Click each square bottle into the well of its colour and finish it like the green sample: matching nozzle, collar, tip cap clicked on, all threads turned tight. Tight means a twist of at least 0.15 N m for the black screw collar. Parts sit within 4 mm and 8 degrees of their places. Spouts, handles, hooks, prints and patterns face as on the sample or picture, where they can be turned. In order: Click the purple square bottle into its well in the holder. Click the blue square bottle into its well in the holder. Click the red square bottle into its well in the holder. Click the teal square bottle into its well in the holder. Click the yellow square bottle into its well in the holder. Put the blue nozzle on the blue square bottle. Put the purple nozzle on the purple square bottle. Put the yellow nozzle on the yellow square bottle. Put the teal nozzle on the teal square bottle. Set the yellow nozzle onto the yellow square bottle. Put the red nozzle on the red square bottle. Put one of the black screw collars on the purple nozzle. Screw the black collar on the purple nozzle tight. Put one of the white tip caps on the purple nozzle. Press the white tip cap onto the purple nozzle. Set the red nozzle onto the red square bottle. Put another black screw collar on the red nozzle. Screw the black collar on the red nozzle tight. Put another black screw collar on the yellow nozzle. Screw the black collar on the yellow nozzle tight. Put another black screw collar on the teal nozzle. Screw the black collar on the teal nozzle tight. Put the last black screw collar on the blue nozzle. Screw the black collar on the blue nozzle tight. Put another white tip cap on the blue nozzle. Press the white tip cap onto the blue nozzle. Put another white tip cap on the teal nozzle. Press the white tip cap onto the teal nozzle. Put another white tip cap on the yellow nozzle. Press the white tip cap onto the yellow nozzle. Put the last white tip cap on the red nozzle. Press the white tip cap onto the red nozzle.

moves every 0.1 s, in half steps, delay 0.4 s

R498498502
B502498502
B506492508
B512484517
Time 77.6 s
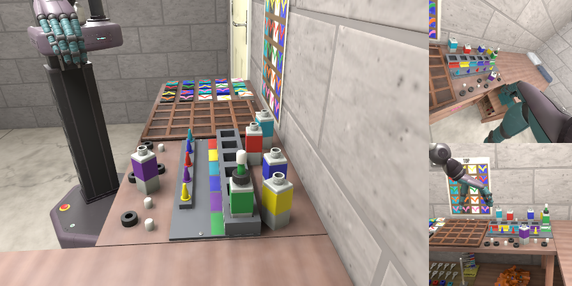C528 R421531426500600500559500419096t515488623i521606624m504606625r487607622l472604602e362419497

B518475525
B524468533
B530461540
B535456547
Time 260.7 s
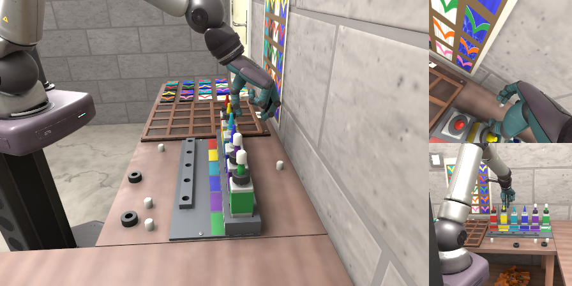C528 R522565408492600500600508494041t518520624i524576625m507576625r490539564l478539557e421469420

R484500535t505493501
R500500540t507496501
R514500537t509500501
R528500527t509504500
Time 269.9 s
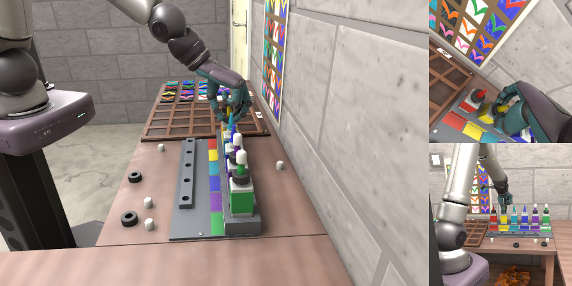C528 R509566411503600494600497492020t512529623i524565625m506566625r490540561l479539555e410462425

hold
Rt511519494i498494498r499501499l500501499
hold
Rt511518495
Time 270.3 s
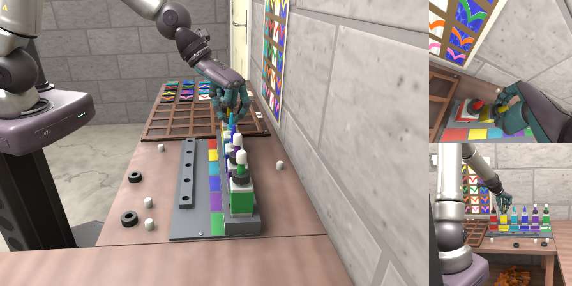C528 R509566411501600493593496463020t510529623i524563625m506566625r490540558l479539553e412463439

Rt505509498i499497499m500494498
R498496496500500500500t499500500i500499500m500501500r501500500
Rt499498500i500502500m500502500
Rt500496500i500504500m500504500
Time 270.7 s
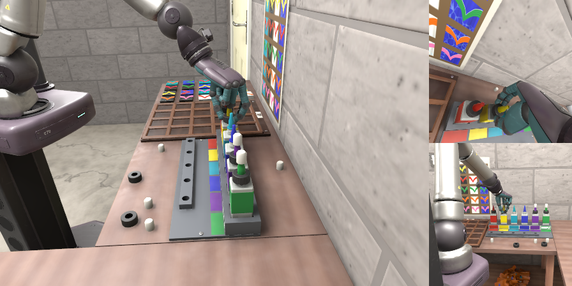C528 R509566411501600492592496460020t512529624i524564625m506566625r490541557l478541552e413464443

R496476496506500500500t502489500i500511500m500510500r500499502l500499502
R496442496514494501500t503490500i499512500m500508500r499499504l500499503
R479408489516486501500t503493500i499507500
R457394480510478501500r500500506l501499505
R426418468504474502500t502500500i500499500m501501500
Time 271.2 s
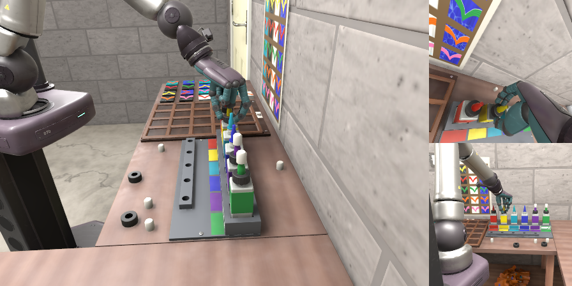C528 R509566410501600492592496460027t511526624i525568625m506569625r491541557l478541552e413464443

R400462460500472502500r500500504l500500504
R385514452500472500500
R383548448500470500500l500500501
R387570450500470500500r500500501
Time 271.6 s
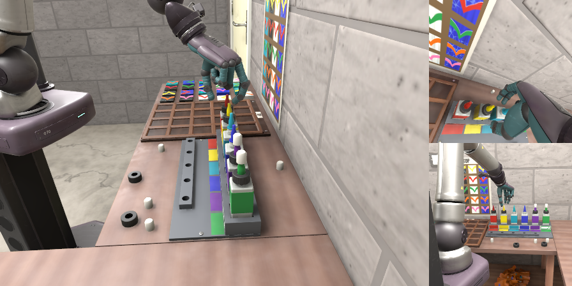C528 R503550408500600499595500470044t514517624i524577625m506576625r490540564l479539558e399458432

R393580452500470500500
R397588456500472500500
R401592455500472500500
R405596457500472500500
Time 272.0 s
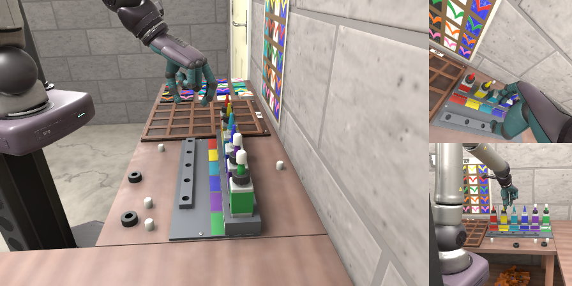C528 R484555400500600499599500486044t515518624i524576625m507577625r490540566l478539559e387455428

R410598459500472500500
R422590466500474500500
R440574473500478500500
R461550484
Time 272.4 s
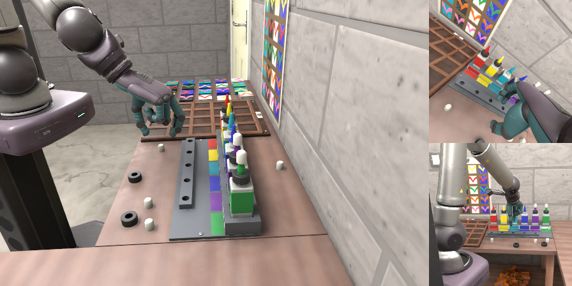C528 R469569394500600500600500501044t515518624i524576625m507577625r490540566l479539559e386456422

hold
hold
R498500500498498500500
hold
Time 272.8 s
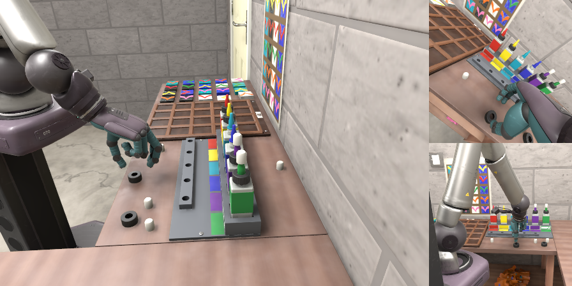C528 R456584388500600500599500515044t515518624i524576625m507577625r490540566l479539559e387459409

hold
hold
hold
hold
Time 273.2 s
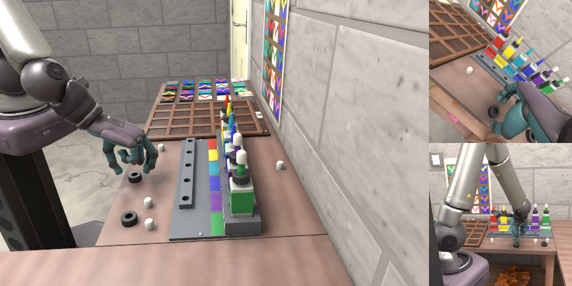C528 R455586388500600500599500517044t515518624i524576625m507577625r490540566l479539559e387460405

R500500500
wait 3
R498512502t500504501i500495501m500495500
R498524502
R496526502502500500500t500504500i500495500m500495500
R498518500t500505500i500492500m500495500
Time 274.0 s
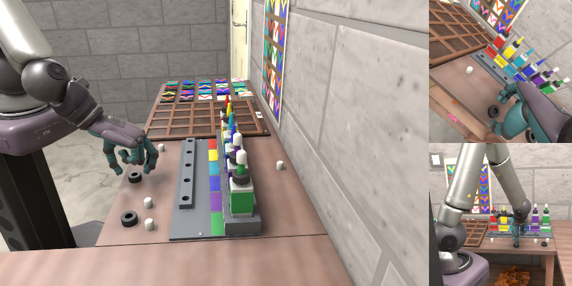C528 R455586387500600499599500517044t515518624i524576625m507577625r490540566l479539559e388461405

Rt500505500m500495500
Rt500504500i500493500m500495500
R498500500t500505500i500492499m500494500
R498502500t500502500i500495500m500495500
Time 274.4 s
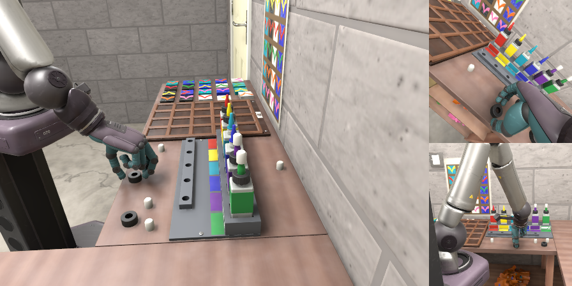C528 R455589388500600500599500517034t515522624i524571626m507571625r490540566l479539559e388462401

Rt500500499i499499500m500494500
Rt500506499i499497499m500499499
Rt501513497i499494498m499498498r500500498l500501498
Rt501518495i499492497m499496497r500500497l501500497
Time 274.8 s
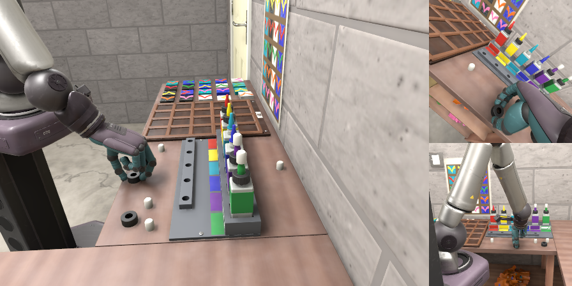C528 R455590388500600500599500517023t515525625i524563626m507565626r490540566l479539559e389463400

Rt501514497r500500497l501501497
R500494502m500494498r500500497l501501497
R512470503500492498500t502513497r500500497
R526444505500482498500r500500497l500500498
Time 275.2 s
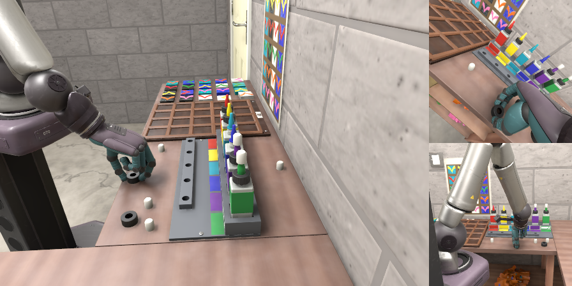C528 R455590388500600500599500517021t515526624i524562626m506564625r490540565l478539558e389463400

R548424507500470500500t502515496r500500497l500500498
R567422510500460502500l500500498
R579424512500454502500r500501497l500501498
R585426511500452500500i498491498l500501498
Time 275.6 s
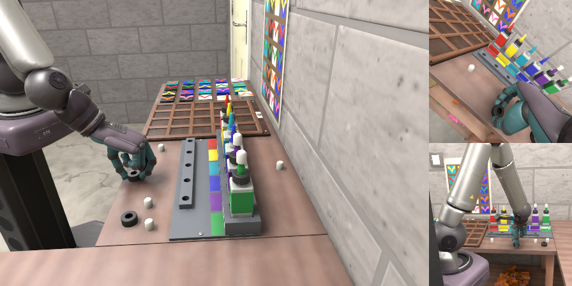C528 R456588388500600500598500519021t515526624i524562626m506563625r490540561l479540555e389462401

R585428513500452500500
R587430513500452500500i498491497r499501499l500501499
R589432515500452500500
R591432513500454500500
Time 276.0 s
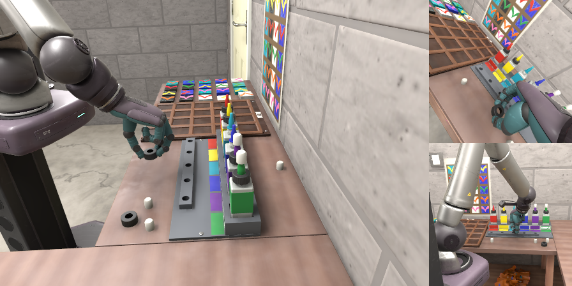C528 R468575389500600500591500542021t515527624i524562626m506563625r490541558l479541552e391460407

R591434515500452498500r500502499
R593438513500452498500
R595444515500452498500
R595456515500454500500
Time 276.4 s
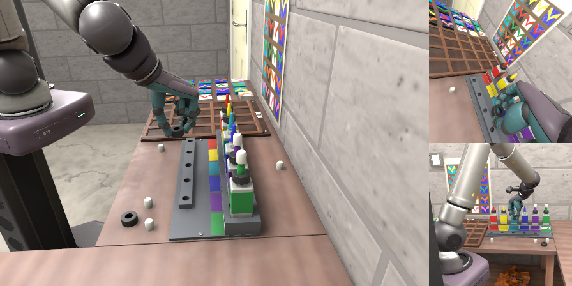C528 R483563391500600500575500566021t515527624i524562626m506563625r490542556l478542551e398463405

R579482514500460500500
R557508509500470500500
R530516504500482500500
R512510501
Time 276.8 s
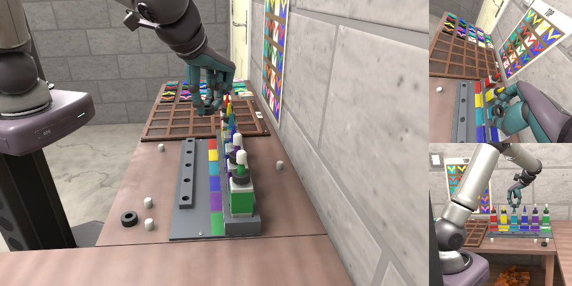C528 R500553394500600500554500584021t515527624i524562626m506563625r490543556l478542551e409469400

hold
hold
hold
R498510502
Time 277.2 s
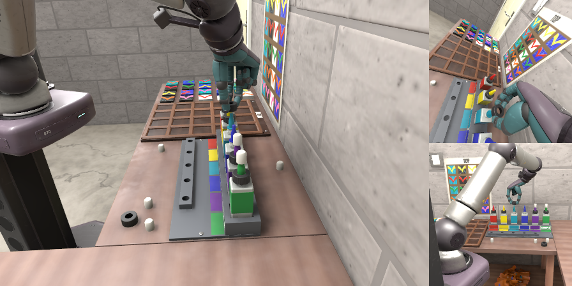C528 R509553395500600500538501592021t515527624i524562626m506563625r490543556l478542551e421479396

R498524504498500500500
R498538504
R498544502
R498542500
R498534500
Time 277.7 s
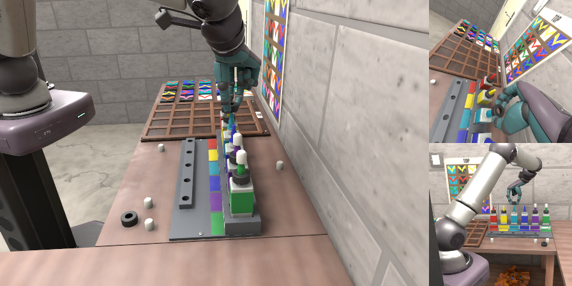C528 R510554395500600500538501593021t515527624i524562626m506563625r490543556l478542551e422480396

R498524500
R498516500500508500500
R500510502500546500500
R500504502500590500500
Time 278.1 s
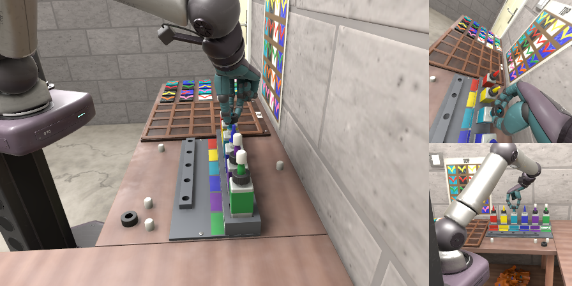C528 R510562396499600499538501593021t515527624i524562626m506563625r490543556l478542551e424482395

R500502500500622500500
R500504500500634500500
R500504500500634500500
R500504500500628500500
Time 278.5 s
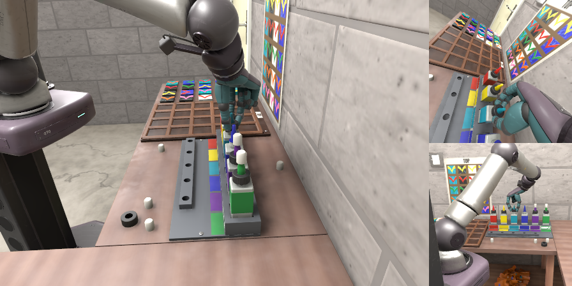C528 R510564396499600499550501587021t515526624i524562625m506563625r490543556l478542551e421478397

R500502500500596498500
R500502500500554498500
hold
hold
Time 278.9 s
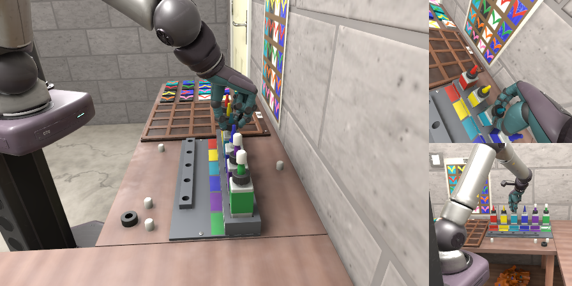C528 R510564396498600500593502537021t514526624i524561625m506563625r490543556l478542551e414469407

hold
R511502511498500504500t501514497i499493498m500496499
R525500523498500508500t501506499i500497500m500498500
R540502526501500510500t501500500i500501500m500501500
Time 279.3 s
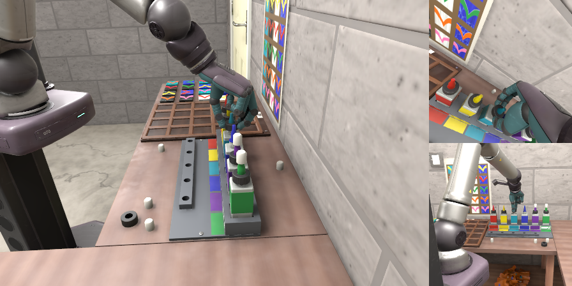C528 R511564396499600501600501495021t514526624i524561625m506563625r490543556l478542551e413465419

R549502523500500508500t502500499i500505500m500504500
R550502505500502506500t500501499i500508500m500506500
R545500489t498496499i500515500m500512500r500499502l500499501
R535498474500500500500t497495499r500498506l501498505
